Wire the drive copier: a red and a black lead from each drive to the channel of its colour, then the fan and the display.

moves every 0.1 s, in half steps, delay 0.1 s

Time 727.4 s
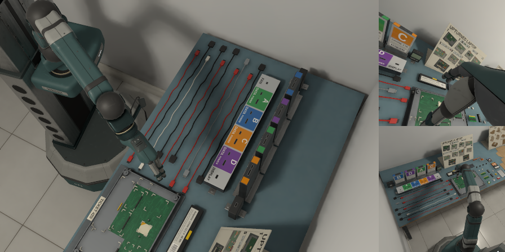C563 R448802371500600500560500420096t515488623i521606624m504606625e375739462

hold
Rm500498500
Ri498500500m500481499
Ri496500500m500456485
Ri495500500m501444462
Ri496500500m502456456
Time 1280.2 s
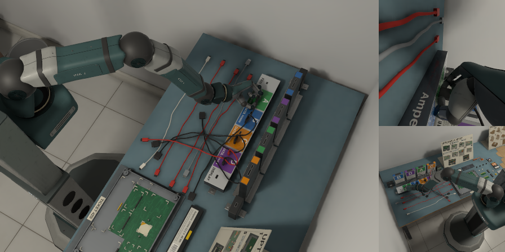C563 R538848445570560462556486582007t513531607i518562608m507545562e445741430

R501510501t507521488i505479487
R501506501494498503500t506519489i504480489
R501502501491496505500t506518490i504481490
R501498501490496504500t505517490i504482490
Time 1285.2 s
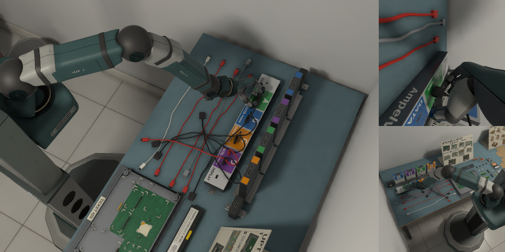C563 R539845445564565459554501584012t517525606i518562609m506543574e444734431

Rt501511497i502491495m500500497
Rt501511496i502490495
Rm500500497
Rt501510496m500500497
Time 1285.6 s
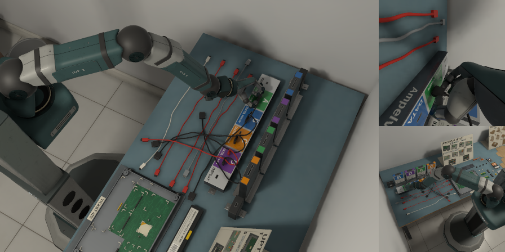C563 R539845445564565459554501584008t518529606i518562608m506544571e444734430

Rt501510496i502489495m500500497
Rm500500497
hold
Ri501488494m501500497
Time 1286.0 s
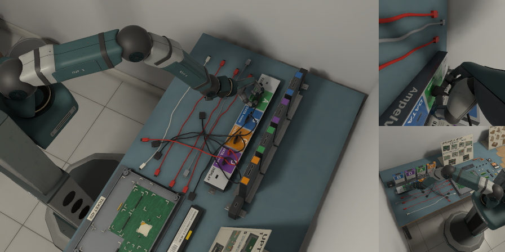C563 R539845445564565459554501584008t518530607i519562609m506544568e444734430

hold
Rm500500497
hold
hold
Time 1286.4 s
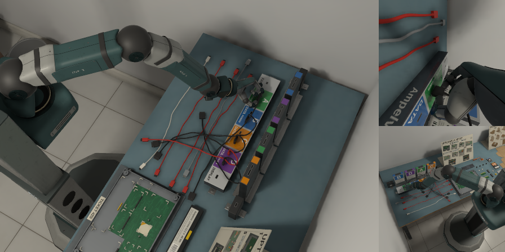C563 R539845445564565459554501584008t517530607i518562609m506544564e444734431

R501504499501502499500t502515492i503483490m500501499
R500506500t503520489i505479487
R499508499504502499500
R496512498i501478485
R499512499503502497500t504520489i504478486
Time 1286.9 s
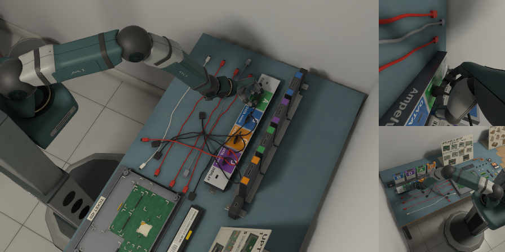C563 R539846445564565460555498584008t515530606i518562609m506545563e445735430

R499512499
R496514498503502500500
R496516498503502500500
R497516497503502500500
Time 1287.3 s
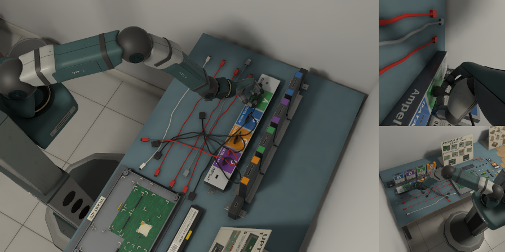C563 R539846445565565460555496583008t515531606i518562609m506545563e445736430

R496516498
R497516500
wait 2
R497512500t505518491i504480488m500500499
R500508500
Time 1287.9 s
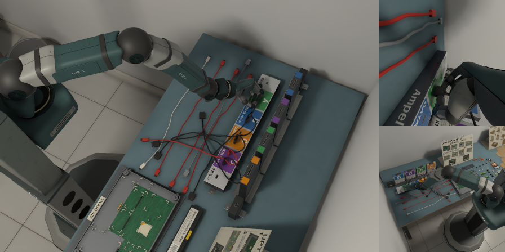C563 R538846445565565461556494583007t515531606i518562608m506545563e445736430

R500504500t505516492i504481489
R500502500499498501500i504482489
R500498500i504482490
R500496500499498501500t504515492
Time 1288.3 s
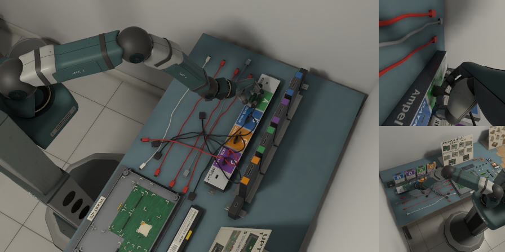C563 R539846445564566460556496583008t516530607i518562608m506545562e445735430

R500494500
R500492500
R500492500500500500500i503483490
hold
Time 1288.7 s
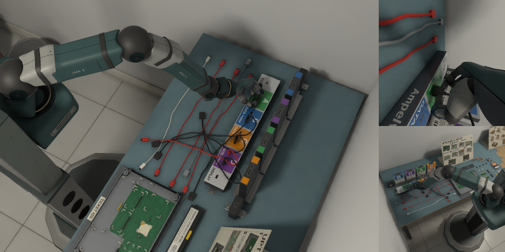C563 R538846445564566460555497583008t518530607i518562608m506545562e444734430

R500494500t501515492
R496498501500500500500i499483489
Rt499516492i497482489
hold
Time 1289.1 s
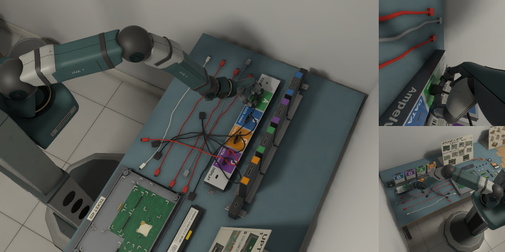C563 R539845445564565460555497583008t519530607i520562609m506545562e445734430

hold
hold
R499496501
R500494500
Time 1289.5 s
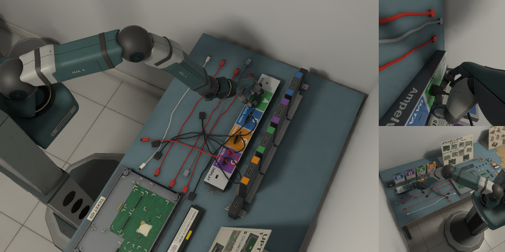C563 R539845445564565460555497583008t519530607i521562609m506545562e445734430

R500492500
R500490500
hold
hold
hold
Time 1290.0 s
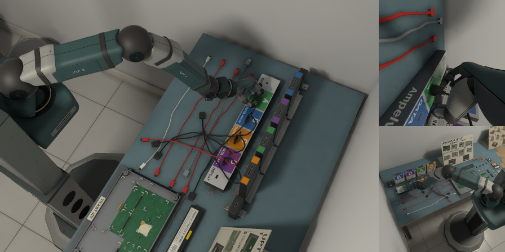C563 R539845445564565460555497583008t519530607i521562609m506545562e445734430

R500496500t500509496i500490495
R500500500t499500500i500499500
Rt500498500i500502500
R500500500t500495501i500504500
Rt499494500i499507499m500499503
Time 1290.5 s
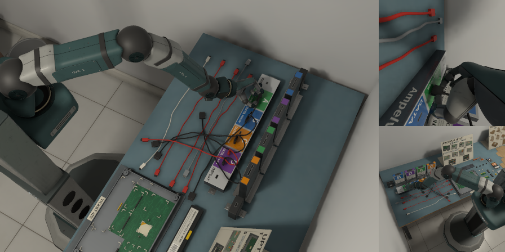C563 R539845445565565460555497583010t520528608i521564610m506545562e445734430

Rt498494500i498506498m500499507
Rt498499499i497503499m500499509
Rt499502499i498500499m500499507
Ri498499500m500500506
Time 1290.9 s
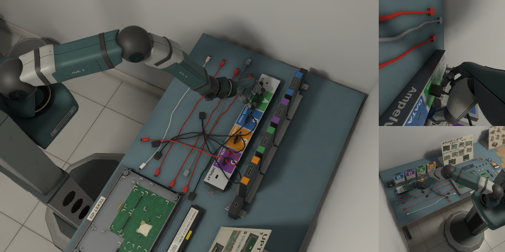C563 R539845445564565460555497583018t518523607i519570608m506543569e445734430

Ri499499500m500501505
Rm500501505
hold
hold
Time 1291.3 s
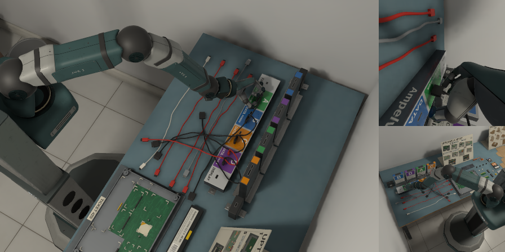C563 R539845445564565460555497583015t518526607i517568608m506543575e445734430

R493488507t499502499i500497499m500501500
R482472513500498500500t500509497i501491496m500500498
R474454519501498501500t500503499i501496499m500500499
R464446522504498502500t501510496i502491496m500500497
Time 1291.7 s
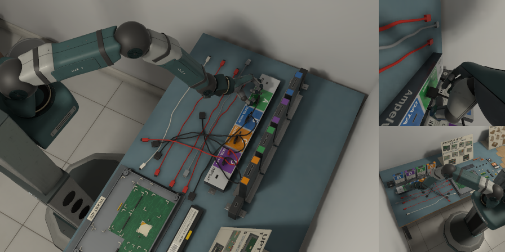C563 R535839447565566461554496584006t517531605i518562605m507543574e443728431

R452450519511502503500t500499500i500499501m499500500
R449462512518508508500t500497502i499503502m500500501
R456484502525516510500
R465506494529520511500
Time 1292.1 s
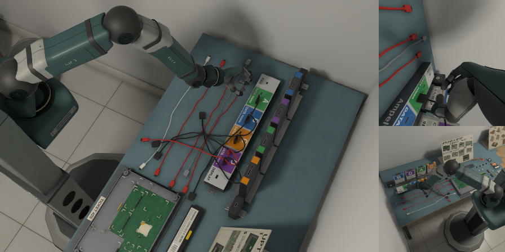C563 R525832450560573467559488580008t518530606i518564607m506543574e440716433

R471518489529522511500
R475520488528522513500t500499500i500501500
R475520488528522513500
R474520489529522511500
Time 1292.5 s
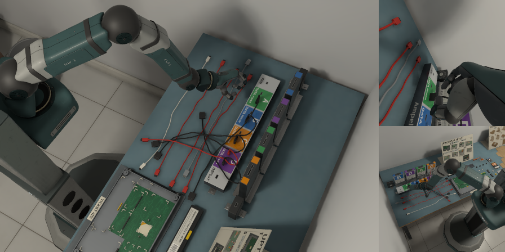C563 R519836448548584475572478566011t518528606i518565608m507543574e440716431

R474520489528522510500
R476516489528522510500
R475516490529522511500
R475514490528524510500
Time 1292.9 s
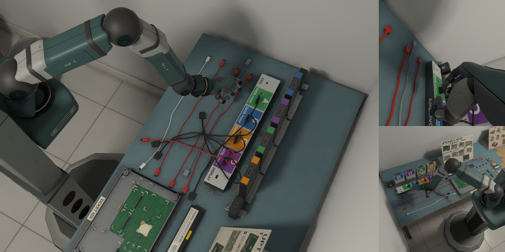C563 R513840447538592487584472547011t518528606i518566608m507543574e440716430

R475514488528524510500
R475514488528524510500
R475514490528522510500
R476512492528522510500
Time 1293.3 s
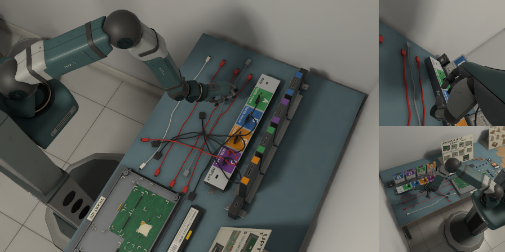C563 R507844445530595501592471526011t518528606i518566608m507543574e441717428

R478510491528524510500
R478510491525522510500
R486506494515514505500
R494502497
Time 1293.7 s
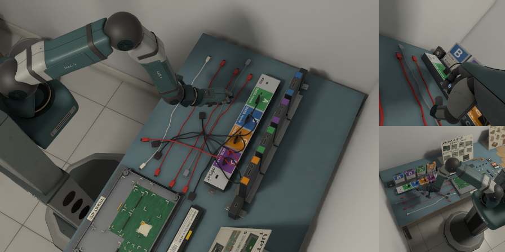C563 R503845444526596513596473507011t518528606i518566608m507543574e441717427

hold
hold
B501500500
B508500500
B521500500
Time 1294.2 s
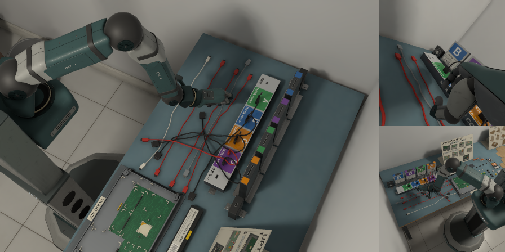C563 R503845444526596513596473507011t518528606i518566608m507543574e442717428

B536500500
B548500500
B556500500
B560500500
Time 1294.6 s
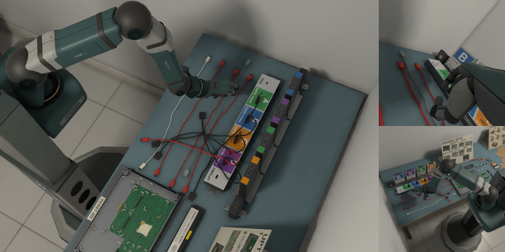C563 R512845458526596513596473507011t518528606i518566608m507543574e452717444

B559500500
B554500500
B545500500
B533500500
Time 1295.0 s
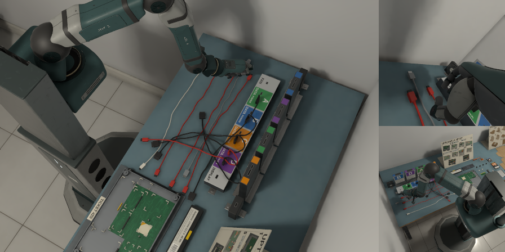C563 R525846478525596513596473507011t518528606i518566608m507543574e465717463

B518500500
hold
hold
hold
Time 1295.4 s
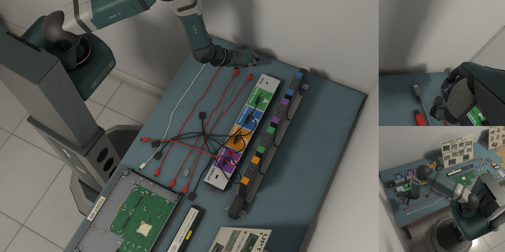C563 R529845484526596513596473507011t518528606i518566608m507543574e467717467

hold
R501502501
hold
hold
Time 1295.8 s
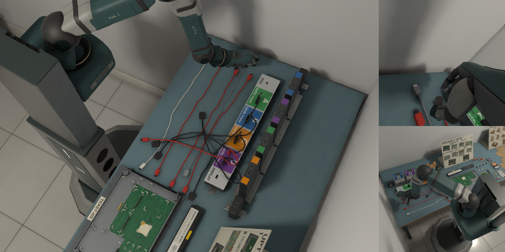C563 R529846483526596513596473507011t518528606i518566608m507543574e467718467

hold
R492504497508508503500
R482506492520518507500
R479506489524522508500
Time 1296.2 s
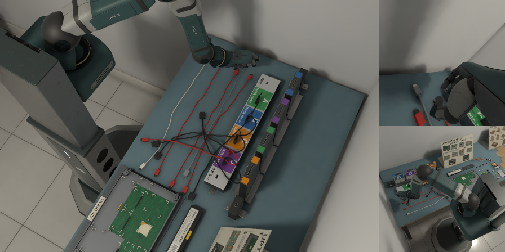C563 R527846483525596516597475502011t518528606i518566608m507543574e467718467

R479506489524522508500
R479508489524522508500
R479506489524522508500
R479506489522522507500
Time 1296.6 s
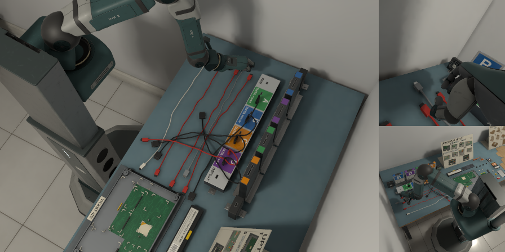C563 R523847481523593529597482482011t518528606i518566608m507543574e468718465

R481504488522522507500
R481504488522524507500
R481504488522524507500
R481504488522522507500
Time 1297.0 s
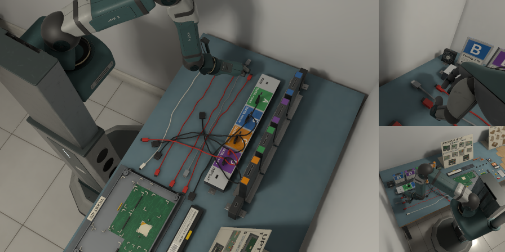C563 R519848479524588541593492463011t518528606i518566608m507543574e468718464

R481504488521522505500
R488502492514514503500
hold
R500500500
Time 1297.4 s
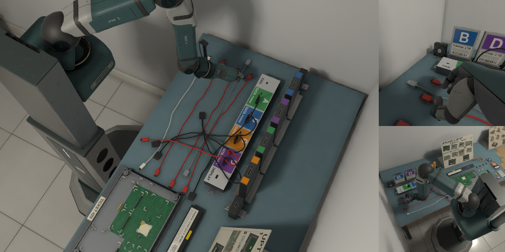C563 R516848478527583549587500452011t518528606i518566608m507543574e468719463

hold
R501504501
R509524516501498499500
R517546530503496500500
R517550533504496499500
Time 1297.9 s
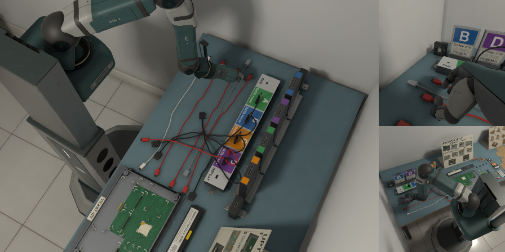C563 R517852480527583549588500452011t518528606i518566608m507543574e469724465

R512538525
R505520512
hold
Ri499501502
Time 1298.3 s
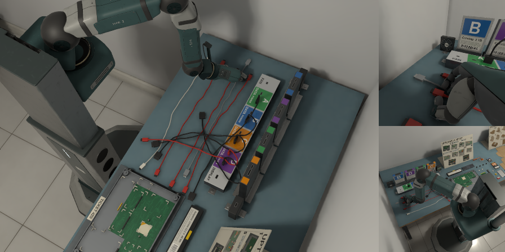C563 R519858484527582551589500454010t518528606i518565606m507543574e470729467

Rt500505500i500497502
hold
Ri500502502
R498506504501500501500t500503500
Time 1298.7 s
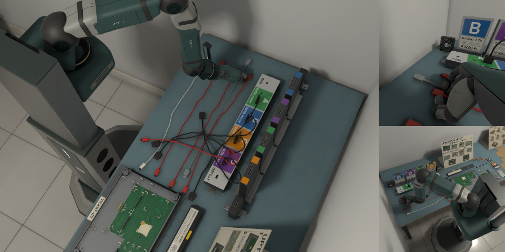C563 R520858484527581551589500454006t518532607i518563606m507543574e470729467

hold
Rt500502500
Rt500498499i499500501
Rt500502498i500496500m500500498
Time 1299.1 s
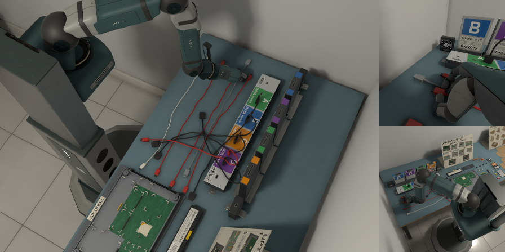C563 R519858484527581551588500453004t518534606i518564606m507543574e470729467

Rt501506496i501493498m500500497
Rt501509495i501491497m500500497
Ri501492498m500500497
Rt501508497m500500497
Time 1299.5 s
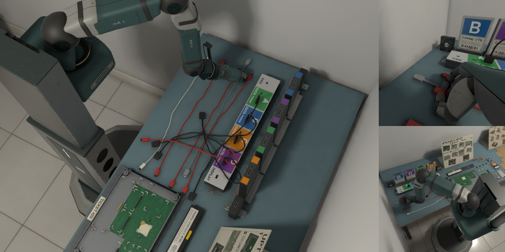C563 R520858484527581551588500453001t518536605i518562605m507543571e470730467

Rm500500497
Ri502491497m500500497
Rt501509495m500500497
Rm500500497
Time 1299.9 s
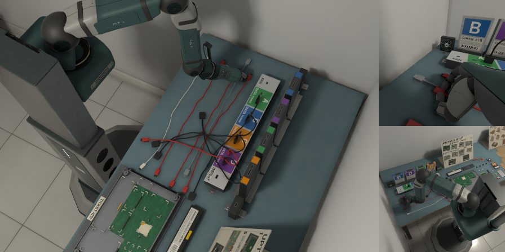C563 R520858484527581551588500453001t518536606i519561606m507543568e470730467

hold
Rm500500497
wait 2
Rm500501499
hold
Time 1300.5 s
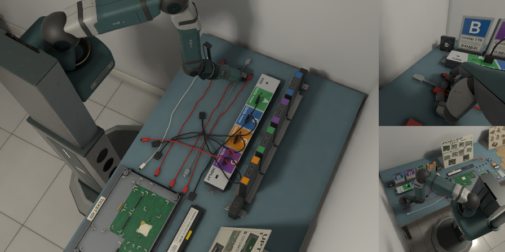C563 R519858484527581551588500453001t519536605i519561606m507544563e470730467

hold
R499486501
R497466500
R499442493500500500500
R501426483500502500500
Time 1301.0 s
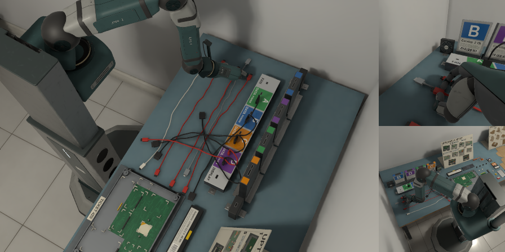C563 R519851484527582551588500453001t519536605i519561607m507544563e469723466

R514420462500508500500
R528424439500514500500
R535434422500518500500
R534446412501518501500
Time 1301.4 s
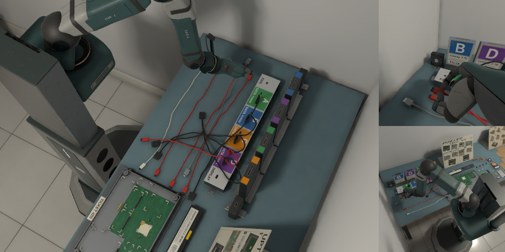C563 R524835472532581549584500445001t519536606i519561607m507544563e465708458

R533460405501520501500
R529472398500522500500
R526486392500522500500
R520496398500520500500
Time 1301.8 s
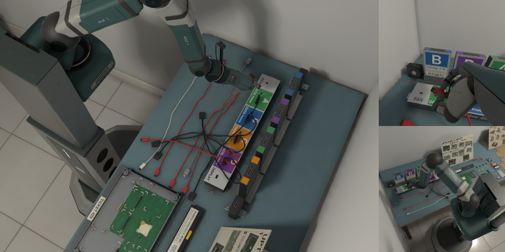C563 R531829451538581544574501433001t519536606i519561607m507544563e462704447

R511502433499512501500
hold
R500500494
hold
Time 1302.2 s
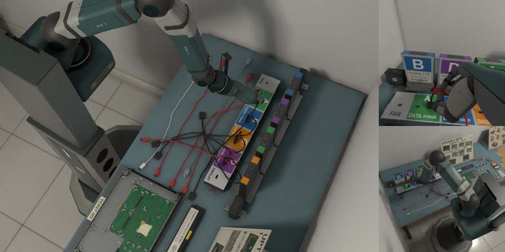C563 R532829443540582541571501429001t519536606i519561607m507544563e462704443

hold
hold
B497500501
B488500505
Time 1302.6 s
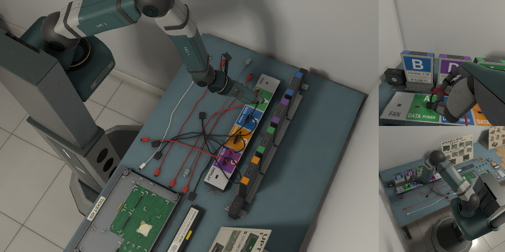C563 R532829442540582541571501429001t519536606i519561607m507544563e462704442

B476500510
B464499516
B453499520
B444499523
